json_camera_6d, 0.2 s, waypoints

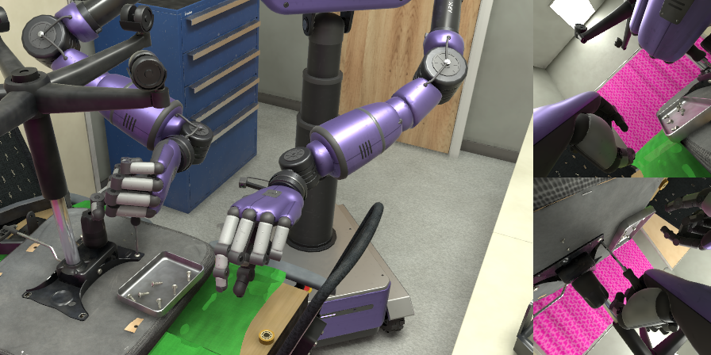R -387 33 1233, -87 3 -50, 41 60 -69, 0, tips 61 113 179, 36 73 111, 10 69 112, -18 66 103, -39 65 96. L -66 218 1207, -25 95 -21, 30 28 91, 25, tips 26 -46 218, 37 -119 220, 3 -76 130, -18 -70 116, -37 -69 104. Camera 1605, 2 -86 -52
{"right": {"position": [-0.387, 0.033, 1.233], "rotation": [-0.278, 0.801, 0.531, 0.414, 0.599, -0.686], "gripper": 0.000, "thumb": [0.061, 0.113, 0.179], "index": [0.036, 0.073, 0.111], "middle": [0.010, 0.069, 0.112], "ring": [-0.018, 0.066, 0.103], "little": [-0.039, 0.065, 0.096]}, "left": {"position": [-0.066, 0.218, 1.207], "rotation": [-0.920, -0.165, 0.355, 0.302, 0.277, 0.912], "gripper": 0.025, "thumb": [0.026, -0.046, 0.218], "index": [0.037, -0.119, 0.220], "middle": [0.003, -0.076, 0.130], "ring": [-0.018, -0.070, 0.116], "little": [-0.037, -0.069, 0.104]}}

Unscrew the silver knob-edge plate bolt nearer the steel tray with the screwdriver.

{"right": {"position": [-0.386, 0.032, 1.233], "rotation": [-0.315, 0.787, 0.531, 0.423, 0.617, -0.663], "gripper": 0.000, "thumb": [0.061, 0.115, 0.178], "index": [0.036, 0.073, 0.111], "middle": [0.010, 0.072, 0.111], "ring": [-0.018, 0.066, 0.102], "little": [-0.038, 0.066, 0.095]}, "left": {"position": [-0.066, 0.218, 1.207], "rotation": [-0.920, -0.165, 0.355, 0.302, 0.277, 0.912], "gripper": 0.025, "thumb": [0.026, -0.046, 0.218], "index": [0.036, -0.118, 0.219], "middle": [0.003, -0.076, 0.130], "ring": [-0.018, -0.070, 0.116], "little": [-0.036, -0.069, 0.104]}}
